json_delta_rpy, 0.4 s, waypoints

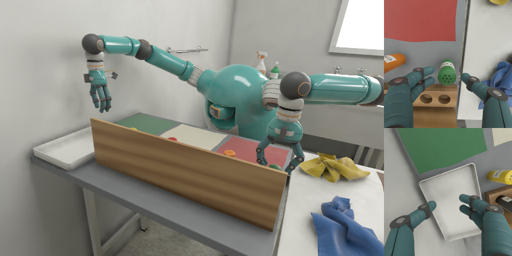R 638 -242 141, -2 -1 -100, -2 100 -1, 44, tips 0 -31 146, 12 29 147, -12 30 147. L 423 412 87, 0 0 -100, -27 96 0, 50, tips 0 34 145, 12 -34 146, -12 -34 147. Base. Camera 1008 612 425, -68 -63 -38, -70 72 5

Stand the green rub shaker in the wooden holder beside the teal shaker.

{"right": {"position": {"x": 0.1, "y": -0.1, "z": -0.1}, "thumb": {"thumb_x": 0.0, "thumb_y": -0.2, "thumb_z": 0.0}, "index": {"index_x": 0.0, "index_y": -0.4, "index_z": 0.0}, "middle": {"middle_x": 0.0, "middle_y": -0.6, "middle_z": 0.0}}, "left": {"position": {"x": 0.0, "y": 0.0, "z": -5.0}, "grip": 0.36, "thumb": {"thumb_x": 0.0, "thumb_y": -3.4, "thumb_z": 0.0}, "index": {"index_x": 0.0, "index_y": 4.2, "index_z": 0.1}, "middle": {"middle_x": 0.0, "middle_y": 4.2, "middle_z": 0.1}}, "base": {"forward": 0.0, "left": 0.1, "turn_left": 0.0}}
